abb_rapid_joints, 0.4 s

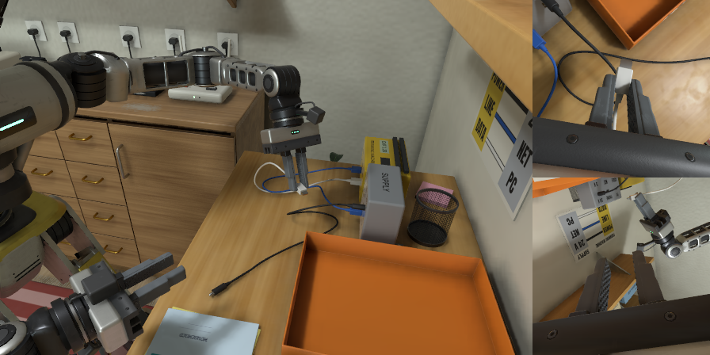R joints 37 53 -62 122 137 -5 99, 418 -20 141, 42 91 0, -91 42 0, 26. L joints 73 67 -66 99 90 -73 -12, 505 296 121, 33 -30 -89, -67 -74 0, 15. Torso joints 342. Base. Camera 695 -318 552, -33 77 -55, 92 40 1
T_ROB_R: MoveAbsJ [37.4,53.5,-62.1,121.8,137.4,-4.6,99.1], vmax, fine, tool0;
T_ROB_R: g_MoveTo 25.7;
T_ROB_L: MoveAbsJ [73.0,66.6,-66.4,99.3,90.1,-72.6,-11.5], vmax, fine, tool0;
T_ROB_L: g_MoveTo 14.7;
Set_torso [342.3];
Set_base [0.0,0.0,0.0];

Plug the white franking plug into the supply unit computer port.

T_ROB_R: MoveAbsJ [34.6,54.1,-59.4,122.5,137.6,-4.9,98.3], vmax, fine, tool0;
T_ROB_L: MoveAbsJ [72.9,68.3,-66.8,100.0,76.8,-72.6,18.7], vmax, fine, tool0;
T_ROB_L: g_MoveTo 0.0;
